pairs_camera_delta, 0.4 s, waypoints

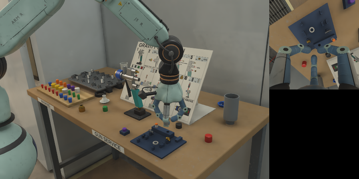R 112 110 853, 2 92 40, 25 -40 88, 20, tips 0 -18 133, 15 9 133, -16 9 133. Base. Camera 1268, -7 -93 -35

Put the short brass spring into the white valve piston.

position x=+7 y=+17 z=-15 rotation rx=-1.2 ry=-41.8 rz=-18.0 thumb thumb_x=+0 thumb_y=+0 thumb_z=+0 index index_x=+0 index_y=+0 index_z=+0 middle middle_x=+0 middle_y=+0 middle_z=+0 | base forward=+0 left=+0 turn_left=+0.0
